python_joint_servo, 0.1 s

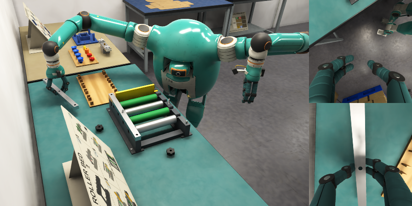R joints 102 103 -86 87 -76 79 32, 474 -536 56, 0 -1 -100, -91 43 -1, 18, tips 0 -18 144, 12 17 146, -12 17 146. L joints 102 110 -54 122 -65 97 -124, 376 361 191, 1 -1 -100, -97 -25 -1, 32, tips 0 25 146, 12 -24 147, -12 -24 147. Torso joints 390. Base. Camera 1360 319 765, -78 -29 -56, -36 93 2
right.servo_j([1.774, 1.791, -1.506, 1.522, -1.319, 1.371, 0.551])
right.gripper.move(0.018)
right.move_thumb(0.000, -0.018, 0.144)
right.move_index(0.012, 0.017, 0.146)
right.move_middle(-0.012, 0.017, 0.146)
left.servo_j([1.774, 1.924, -0.950, 2.134, -1.129, 1.701, -2.163])
left.gripper.move(0.032)
left.move_thumb(0.000, 0.025, 0.146)
left.move_index(0.012, -0.024, 0.147)
left.move_middle(-0.012, -0.024, 0.147)
torso.move(0.390)
base.move(0.000, 0.000, 0.000)

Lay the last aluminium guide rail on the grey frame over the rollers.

right.servo_j([1.824, 1.807, -1.459, 1.668, -1.329, 1.432, 0.729])
right.gripper.move(0.003)
right.move_thumb(0.000, 0.011, 0.129)
right.move_index(0.012, -0.007, 0.136)
right.move_middle(-0.012, -0.007, 0.136)
left.servo_j([1.789, 2.074, -1.028, 2.122, -1.121, 1.679, -2.262])
torso.move(0.389)
